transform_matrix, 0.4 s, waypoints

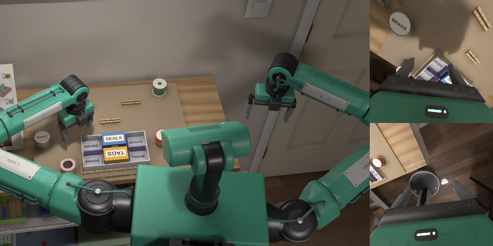R 452 -216 304, 0 0 -100, 0 -100 0, 110. L 493 378 94, -1 0 -100, 69 -72 -1, 88. Base. Camera -623 136 1570, 63 -6 -78, 3 -99 10
right matrix: 1.000 0.000 -0.002 0.452 0.000 -1.000 0.000 -0.216 -0.002 0.000 -1.000 0.304; gripper: 0.110
left matrix: 0.723 0.691 -0.007 0.493 0.691 -0.723 0.003 0.378 -0.003 -0.007 -1.000 0.094; gripper: 0.088
base: 0.000 0.000 0.000

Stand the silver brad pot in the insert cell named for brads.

right matrix: 1.000 0.000 -0.001 0.452 0.000 -1.000 0.000 -0.216 -0.001 0.000 -1.000 0.304
left matrix: 0.322 0.947 -0.009 0.485 0.947 -0.322 0.006 0.482 0.003 -0.010 -1.000 0.092
